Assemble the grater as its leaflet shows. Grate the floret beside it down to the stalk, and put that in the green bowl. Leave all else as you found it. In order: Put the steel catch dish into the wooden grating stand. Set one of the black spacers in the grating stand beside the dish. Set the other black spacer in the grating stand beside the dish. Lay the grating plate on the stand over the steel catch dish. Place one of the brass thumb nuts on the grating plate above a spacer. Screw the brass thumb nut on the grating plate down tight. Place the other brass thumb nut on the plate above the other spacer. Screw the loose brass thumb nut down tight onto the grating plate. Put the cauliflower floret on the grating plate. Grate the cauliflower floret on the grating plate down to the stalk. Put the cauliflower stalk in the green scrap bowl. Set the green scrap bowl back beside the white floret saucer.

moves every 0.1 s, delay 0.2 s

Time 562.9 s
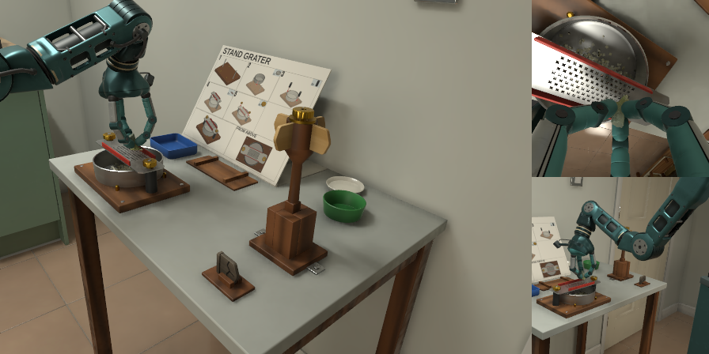C525 R438580443514598485568480429007t500487651i509505650m490506651e395538396

R476501525i488487491m515483488
R476497525t499517490i487487490m516483487
R480496522t499520489i485485488m519482485
R493499509t499516491i489488491m514484488
R506507493i489488491m514484488
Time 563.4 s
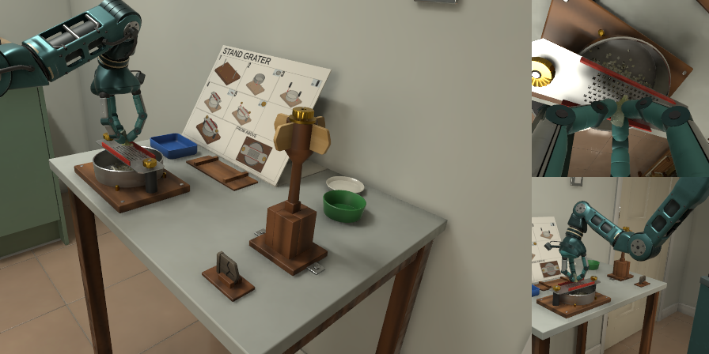C525 R427580454515598485568479429007t500487651i509505650m489506651e391538401

R515507483i489488492m514484489
R519503479i489488492m514484489
R520504477t499518490i486486489m518482486
R521504477i482484486m521481483
R519500479t499522486i479483482m524479479
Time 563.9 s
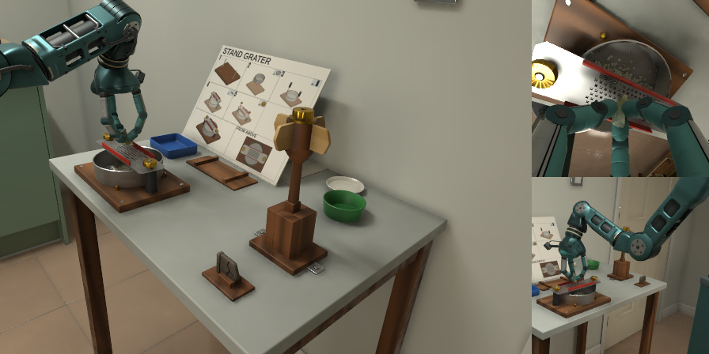C525 R430580451514598486568480429007t500487651i509505650m489506651e393538399

R515497483t499520488i479483483m523480480
R502500498i483484486m521481483
R488504513t499514493i488487491m515484488
R478505523t499516492i488487491m515483488
R476501526t499516491i488487490m515483487
